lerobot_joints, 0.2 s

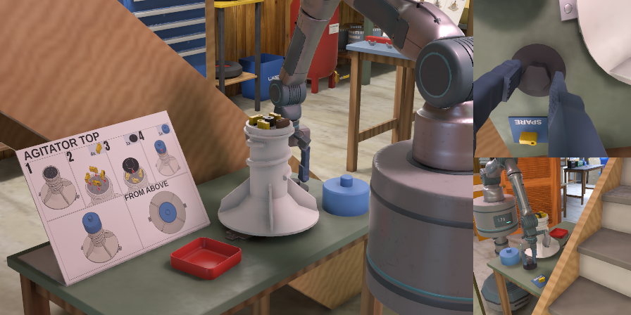R joints 2 64 88 0 28 9, 629 -26 40, 1 0 -100, 20 98 0, 41. Torso joints 255. Base. Camera -925 1053 778, 81 -48 -34, -51 -86 0
{"j1.pos": 2.4, "j2.pos": 64.0, "j3.pos": 87.8, "j4.pos": -0.3, "j5.pos": 27.6, "j6.pos": 9.1, "grip.pos": 45, "t1.pos": 254.7, "forward.pos": 0.0, "left.pos": 0.0, "turn_left.pos": 0.0}

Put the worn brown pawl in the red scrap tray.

{"j1.pos": 2.4, "j2.pos": 61.0, "j3.pos": 89.3, "j4.pos": -0.2, "j5.pos": 29.0, "j6.pos": 9.1, "grip.pos": 45, "t1.pos": 254.8, "forward.pos": 0.1, "left.pos": 0.0, "turn_left.pos": 0.0}
